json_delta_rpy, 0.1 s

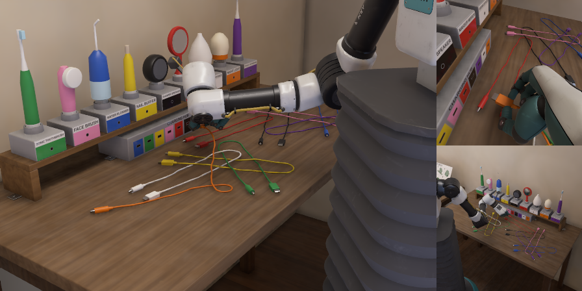R 340 -563 51, 30 -35 -89, -77 -64 -1, 6, tips 19 32 107, 18 60 108, 6 46 62, -10 43 55, -22 42 50. Base. Camera 445 740 533, -11 -92 -38, -99 12 -1

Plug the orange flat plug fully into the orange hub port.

{"arm": {"grip": 0.00}, "base": {"forward": -6.3, "left": -9.0, "turn_left": -0.5}}
